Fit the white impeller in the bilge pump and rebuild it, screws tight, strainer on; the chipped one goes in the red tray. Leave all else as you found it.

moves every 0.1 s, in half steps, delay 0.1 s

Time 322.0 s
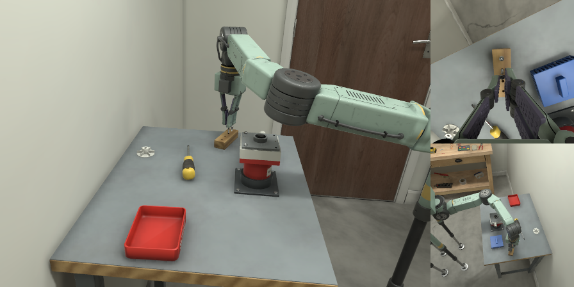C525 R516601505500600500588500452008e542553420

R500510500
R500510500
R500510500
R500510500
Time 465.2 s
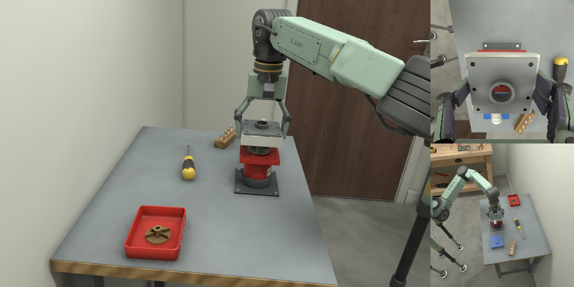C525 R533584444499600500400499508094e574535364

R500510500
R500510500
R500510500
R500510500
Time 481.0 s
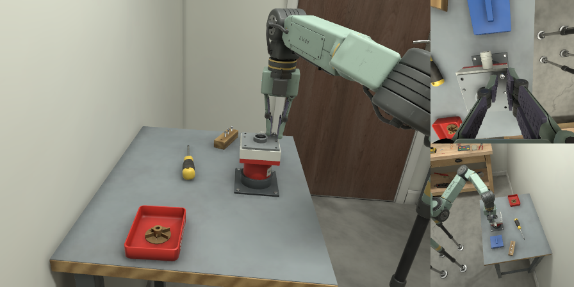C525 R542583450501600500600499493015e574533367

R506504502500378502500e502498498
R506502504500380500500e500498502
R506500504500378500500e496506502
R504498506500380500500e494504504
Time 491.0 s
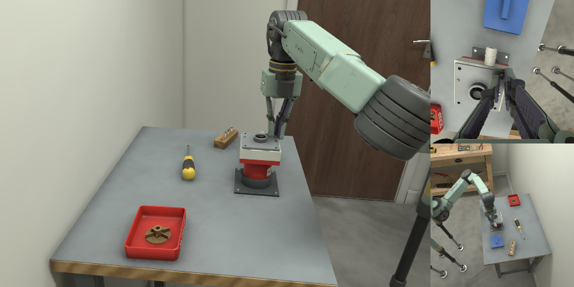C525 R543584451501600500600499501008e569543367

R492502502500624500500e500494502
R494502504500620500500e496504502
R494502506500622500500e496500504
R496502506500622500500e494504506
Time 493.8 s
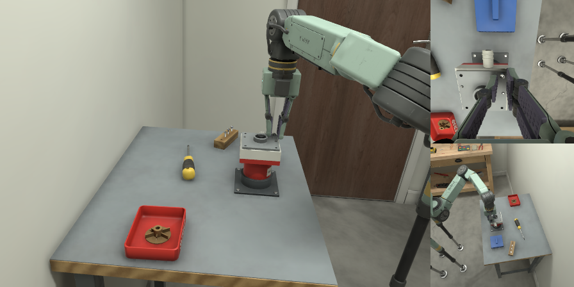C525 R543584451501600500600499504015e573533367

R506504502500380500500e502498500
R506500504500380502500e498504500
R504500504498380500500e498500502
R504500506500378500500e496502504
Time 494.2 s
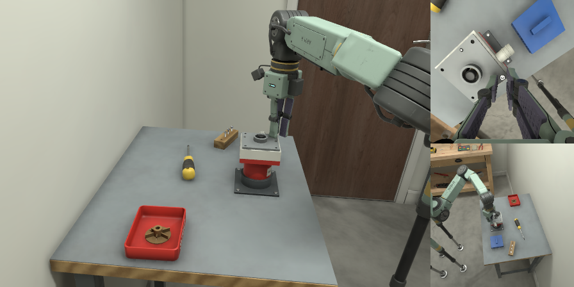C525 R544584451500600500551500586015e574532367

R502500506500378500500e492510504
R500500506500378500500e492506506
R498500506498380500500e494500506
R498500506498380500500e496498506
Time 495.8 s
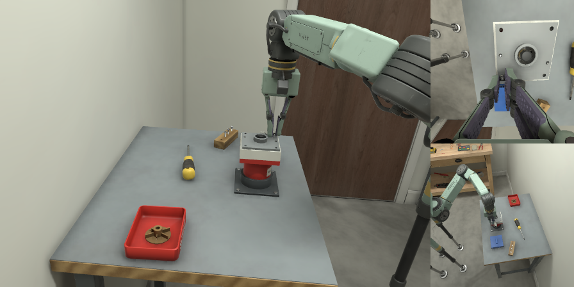C525 R543584454500600500402500522008e573529369

R504502496500622500500e474560496
R504502496500622498500
R502502494502620498500e494522496
R500502494502620498500e504504492
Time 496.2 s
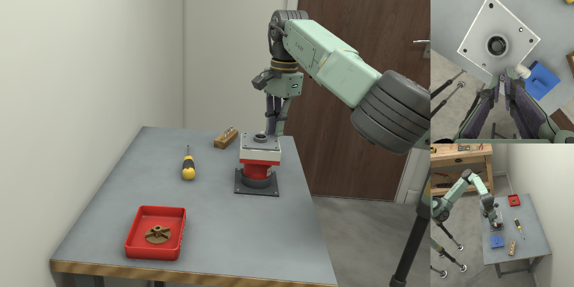C525 R544584453500600500467500594008e568542368

R500502494500622500500e502504494
R498502494500620500500e504500496
R496502494500620500500e500508496
R496502496500620498500e500506496
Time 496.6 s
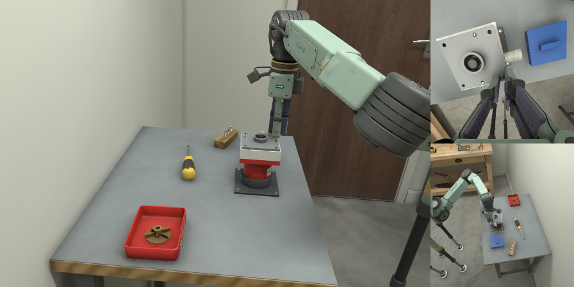C525 R544584451500600500554500584008e569542367

R494502496500620498500e502498498
R494502498500622500500e504496496
R494502498500620500500e502498498
R494502500500624500500e498504500
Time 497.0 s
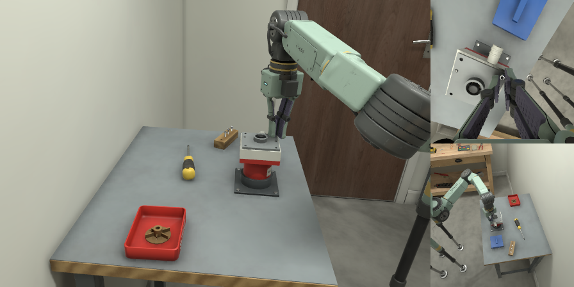C525 R543584451500600500599500512008e569542367

R494502502500624498500e500496502
R494502504500620498500e498498502
R494502504500622500500e500494502
R496502504502622500500e494508504
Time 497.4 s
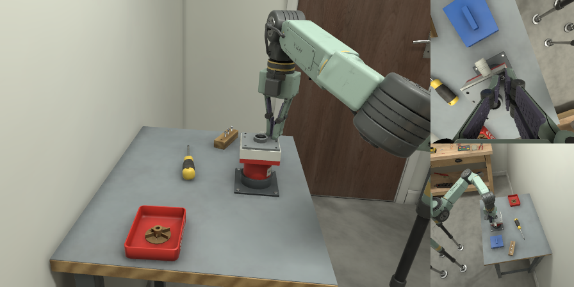C525 R542584451500600500571499430008e569542367

R498502506502622498500e496504504
R498502506500622498500e496498506
R500502506500624500500e498496504
R502502506500622500500e496504502
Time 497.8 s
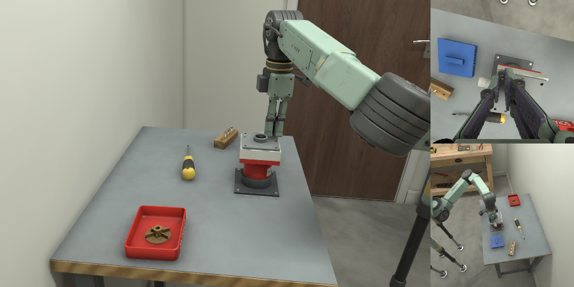C525 R541584452501600500489500401008e568542368

R502502506502622500500e496506504
R504502504502622500500
R504502504500614500507
R502502502500570498500
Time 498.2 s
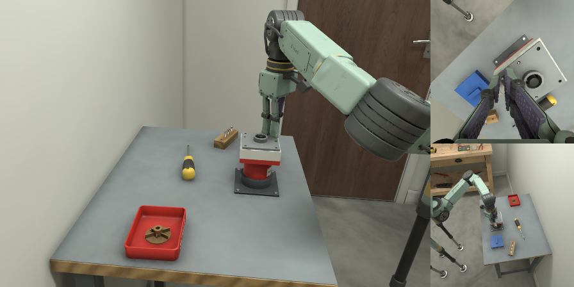C525 R542584453500600500416500445009e565547370

R502502500500524500500
R500504500500504500500
R500504500500492500500
R498502500500450500500
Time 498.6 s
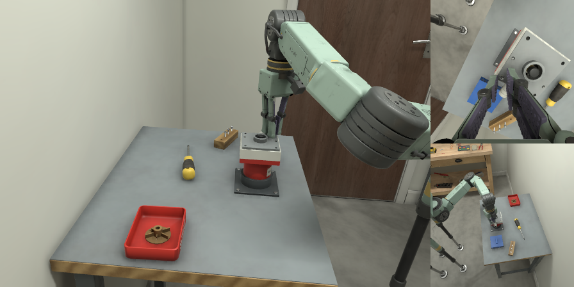C525 R542584454500600500412500453015e565548370

R496500498500404500500e518458494
R496500494500382500500
R496500492500380500500
R498498494500378500500e530446494
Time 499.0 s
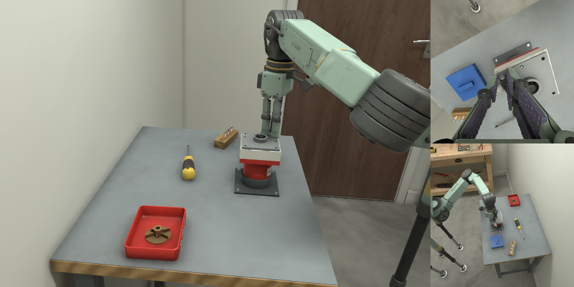C525 R541584453500600500459500409015e568541369

R500496494500376500500e522464496
R500496494500380500500e514482494
R502500494500382500500e504500494
R504500494500380502500e508494494
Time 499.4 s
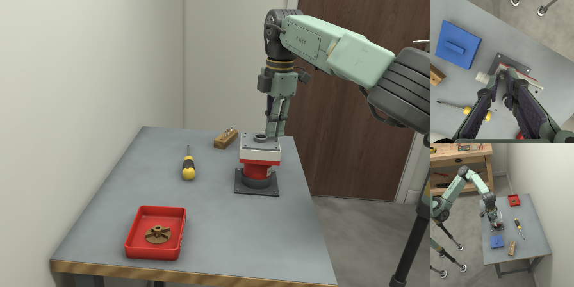C525 R541584451501600500557499418015e572533368

R504500496500380502500e506498494
R506500496500380500500e504498496
R506502498500382500500e506494498
R506502500500378500500e504498498
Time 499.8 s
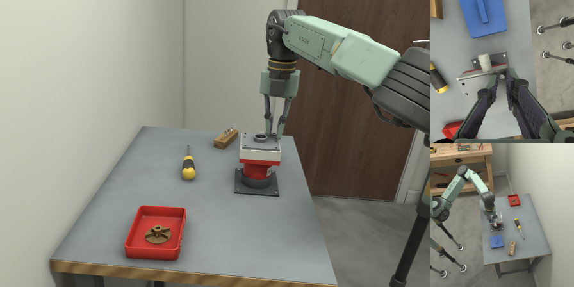C525 R542584451500600500600500492015e574532367

R506502502500380500500e500502500
R506502502500378500500e500500500
R506502504498378500500e494506502
R504500504498380500500e494506502
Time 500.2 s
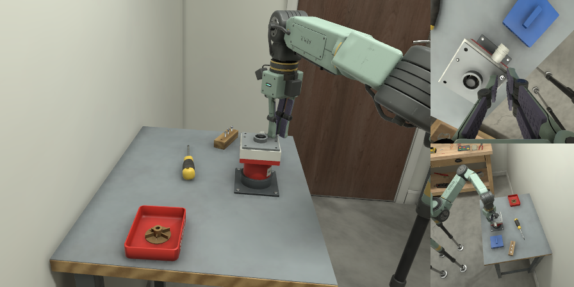C525 R544584451501600500568500573015e574533367

R504500506500378500500e496502504
R502500506500376500500e494504504
R500500508500378500500e496498506
R498502508498380500500e498494506
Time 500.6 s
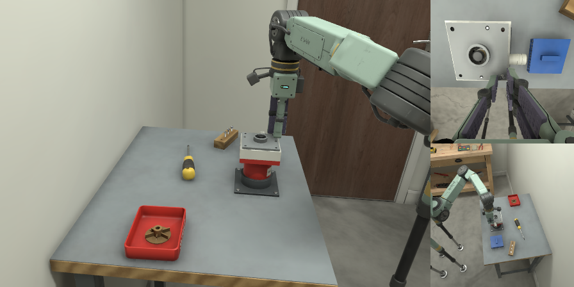C525 R544584452501600500496500600015e573533367

R498500506498380500500e494504506
R496500504498378502500e492508504
R494502504500378502500e496502502
R494502502500380500500
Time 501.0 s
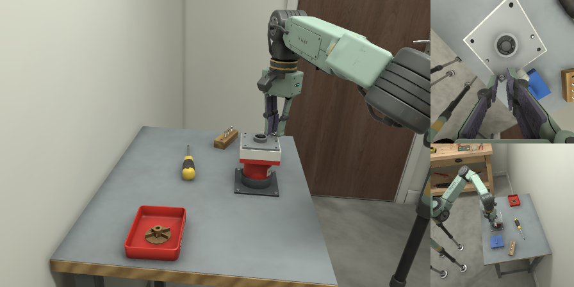C525 R543584454500600500414500551015e572533369

R494502500500386500493e514472504
R496502500500428500500
hold
R500502498500496500500
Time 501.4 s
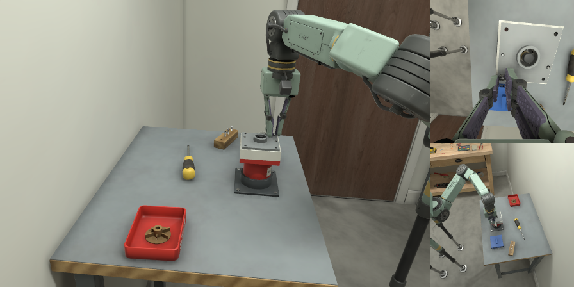C525 R543584454501600500400501499009e574529369

R500500498500500500497
hold
hold
R504500498500550500500e484530498
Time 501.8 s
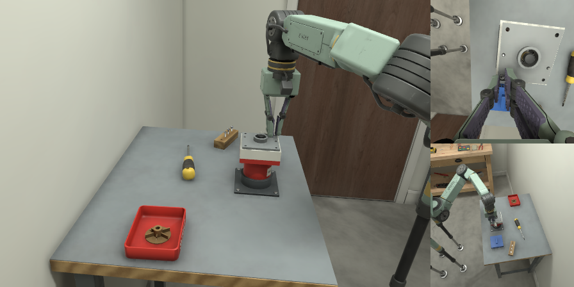C525 R543584454501600500400501498008e574529369

R506500498500600500500
R506500496500622500500
R506500496500620500500
R504500494500624500500
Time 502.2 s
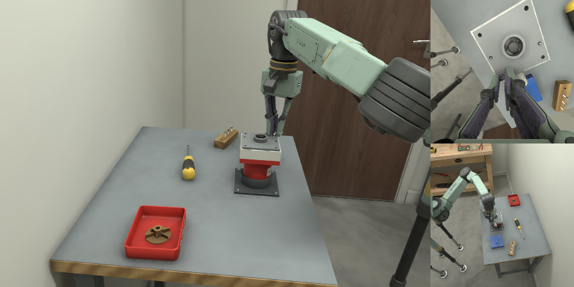C525 R544584453500600500430500571008e569539368

R504502492500620498500e494522496
R502502492500620498500e506496494
R500502492500620498500e502504496
R498502492500620500500e504502496
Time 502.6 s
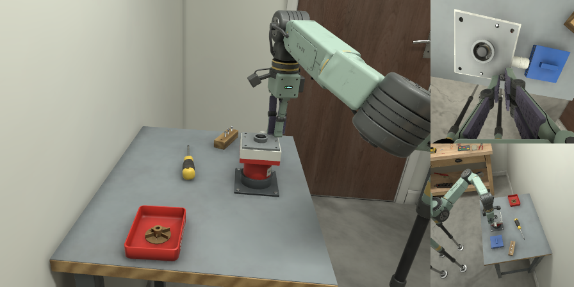C525 R544584452500600500511500599008e568542367

R496502492500622500500e502502498
R496502494500622500500e502500498
R494502494500620498500e502498498
R494502496500620498500e498504500
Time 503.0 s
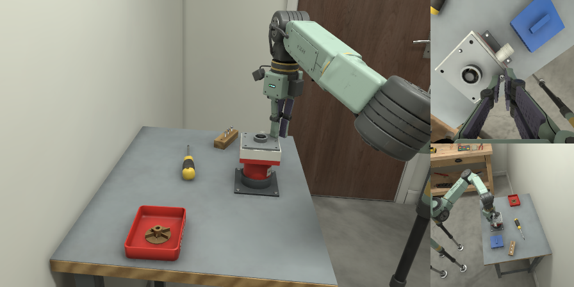C525 R544584451500600500578500562008e569543366

R492502498500622500500e500500500
R492502500500622500500e498502502
R492502502500622500500e498498504
R494502502500622500500e498498504
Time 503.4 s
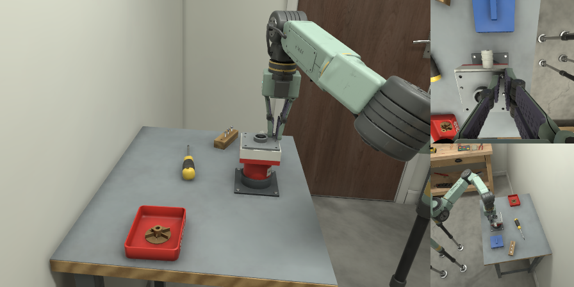C525 R542584451500600500598500478008e569543366

R494502504500622498500e496500504
R496502506500624498500e498494506
R496502506500620500500e496500506
R498502506500622500500e498494506
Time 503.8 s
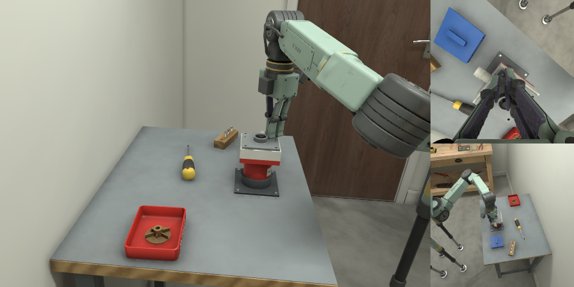C525 R541584451500600500543500410008e568542367

R500502506500620500500e494504506
R502502506500620498500e496500504
R504502506500622498500e492510506
R504504506500622500500
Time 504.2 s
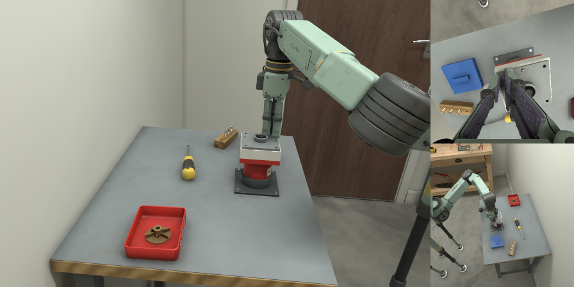C525 R541584453500600500448500415008e567543369

R506504504500616498500
R504504502500574498500
R502504500500528500507
R500502500
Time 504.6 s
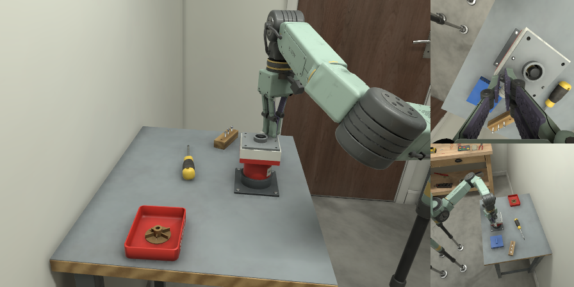C525 R542584454500600500411500455008e564548370

hold
hold
hold
hold
R500484500
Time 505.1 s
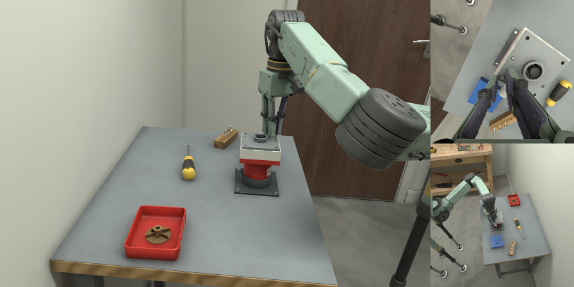C525 R542584454500600500411500455015e564549370

R496466504500494498500
R484462526500470500500
R469470550500440500500
R459488571500418500500
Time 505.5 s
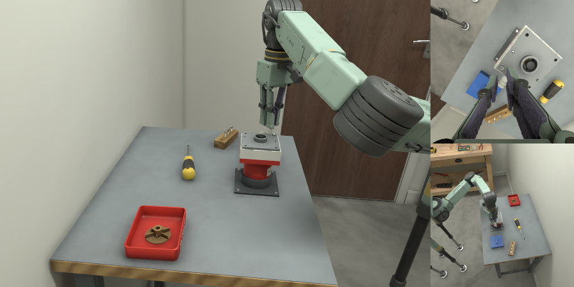C525 R539577459501600500423500436015e562542376

R453504579500406500500e479452572
R451518579500400502500
R451528577500400502500
R453542573500398502500
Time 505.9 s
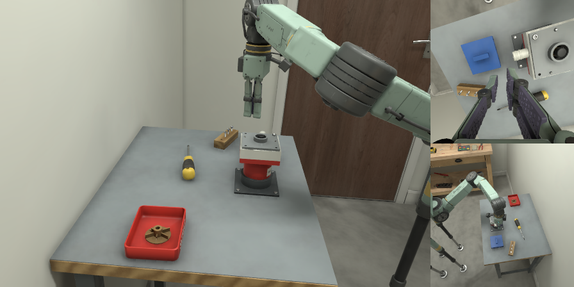C525 R528580476501600499483500401015e557534392

R457552569500398502500
R459558567502398502500e471528564
R459558567502402502500e471536564
R461556563500410502500e477532562
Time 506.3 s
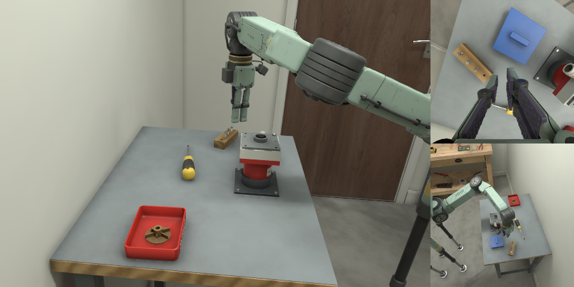C525 R519592490502600500555499416015e552538407

R467546554500422502500e485518556
R477536538500442502500
R484526526500458502500
R492514514502480502500
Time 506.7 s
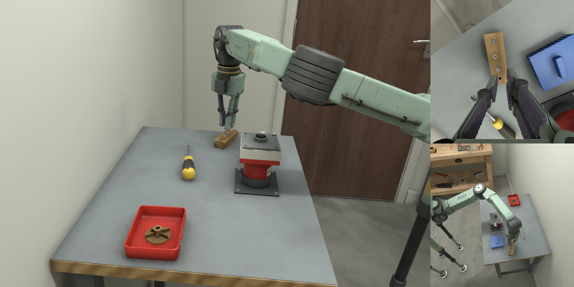C525 R514600499501600499586499449015e550541417

hold
hold
R500500500500500500500
R500500500
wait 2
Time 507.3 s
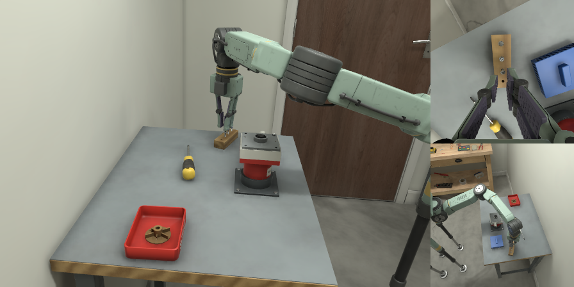C525 R513600500501600500587500452015e549541417

R502512500
R502524500498502502500
R502528500
R500522500
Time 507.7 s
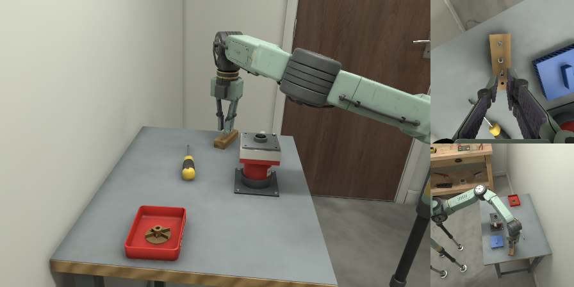C525 R514604500500600499587500451015e549542417

R500512500
hold
hold
R500500500500500500493
hold
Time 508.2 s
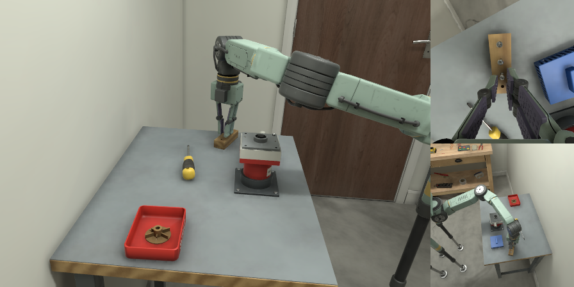C525 R514606500500600499587500451015e549543417

hold
hold
R500498500500500500497
hold
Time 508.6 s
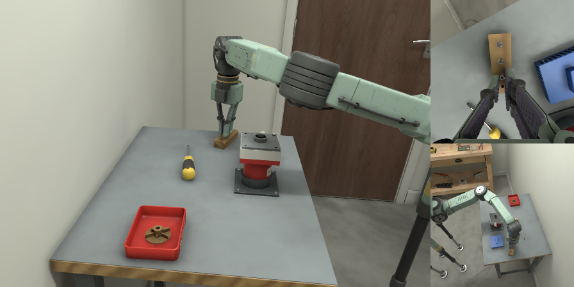C525 R514606500500600499587500451009e549543417

hold
hold
hold
R500480500
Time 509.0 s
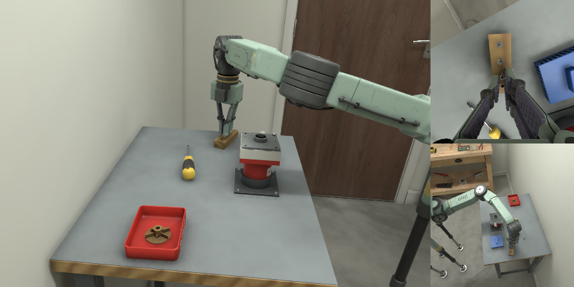C525 R514606500500600499587500451008e549543417

R500458500
R502438498500496500500
R502432494500488500500
R510434476500456500500
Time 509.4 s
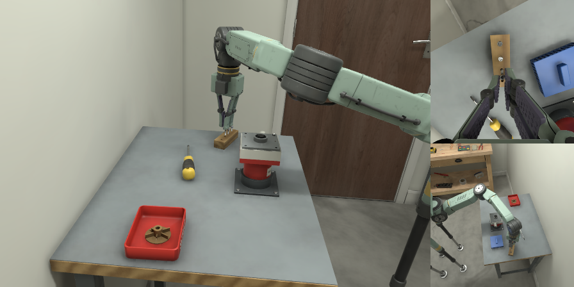C525 R514596500500600499588500453008e551538417

R519444458500422500500e515474458
R523452446500402500500e515484442
R523460444500396500500e513492444
R523462442500392500500e517486444
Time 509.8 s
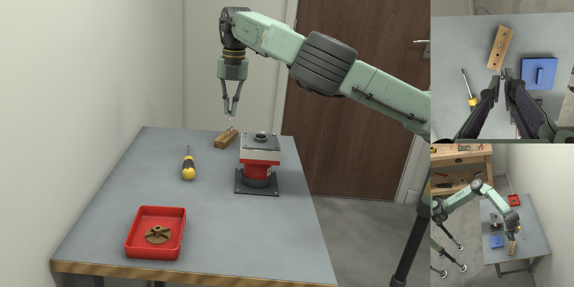C525 R518584490500600500600500509008e554533407

R523464444500396500500e517492446
R525462442500394500500e521486448
R525464444500394498500e519492450
R523464444500394498500e527480452
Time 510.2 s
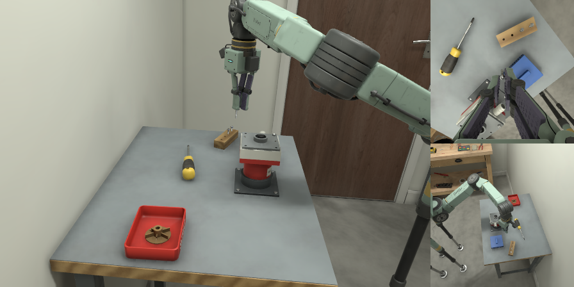C525 R522577480499600500572501570008e557531398

R523466442500392500500e527486450
R525474438498392500500e531486446
R527484436500392498500e527500444
R527492436500396498500e533496444
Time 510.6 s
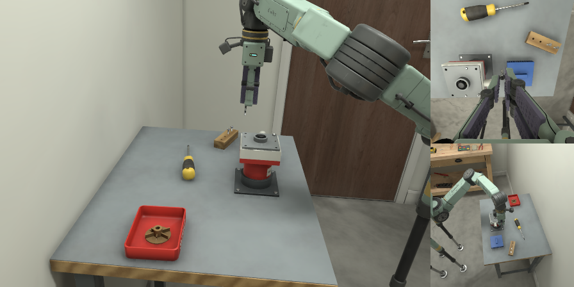C525 R528570466499600500491500600008e565528383

R527496434500396500500e533504442
R529496432498392500500e543496443
R527498434500394498500e543498447
R527498434500394498500e547496447
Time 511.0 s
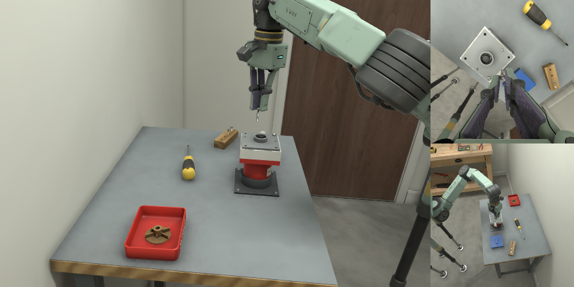C525 R534569451499600500423500564008e574528370

R527498436500398500500e557484451
R525506442498406500500e563474459
R523514450500418500500
R512526470500450498500
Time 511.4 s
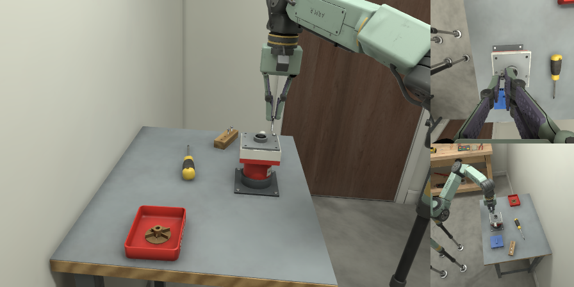C525 R540569438499600500400499497008e586524361

R504532488500482498500
R500524498
hold
R500500500500500500500
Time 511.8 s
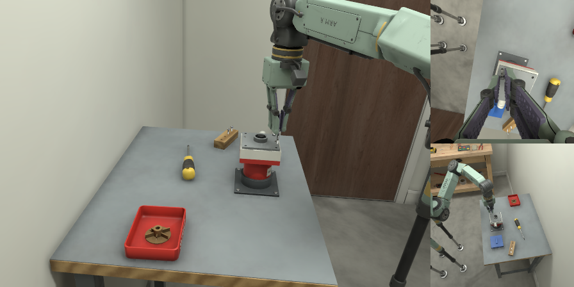C525 R541575436500600500402500482008e588524359

hold
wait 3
R500502502
R500504502
R500506502
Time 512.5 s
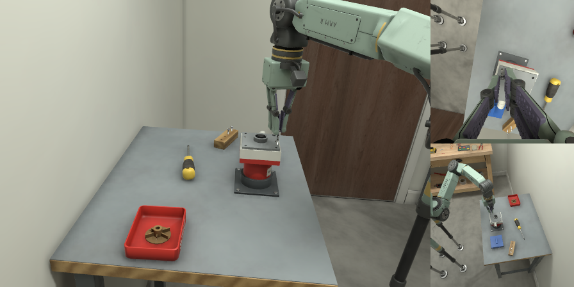C525 R541575436500600500402500482008e588524359

R500506502
R500508500
R500510500
R500510500
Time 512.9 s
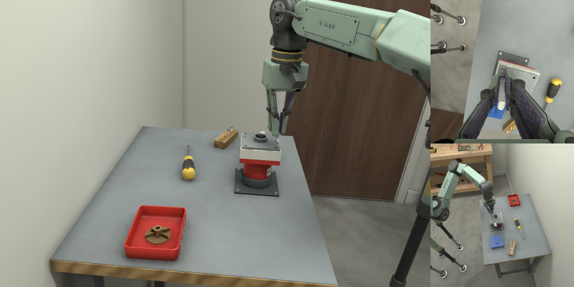C525 R541576436500600500402500482008e587525359

R500510500
R500512500
R500512500
R500510500
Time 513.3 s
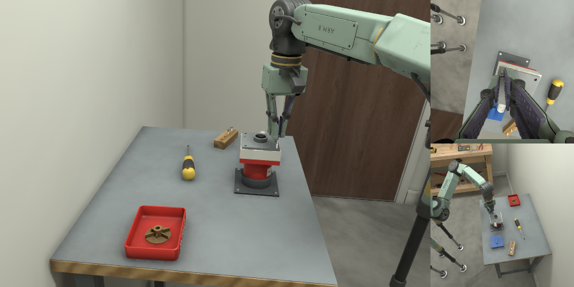C525 R541578436500600500402500482008e587525359

R500510500
R500510498
R500512498
R500512500
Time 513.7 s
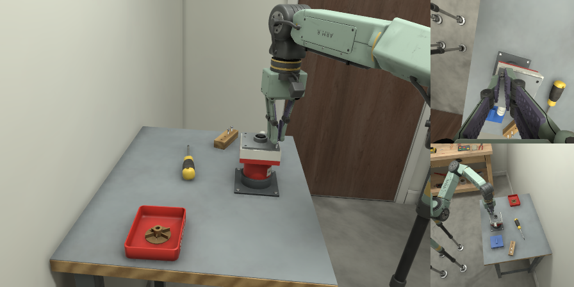C525 R541581436500600500402500482008e587526359

R500510500
R500510500
R500510500
R500508500
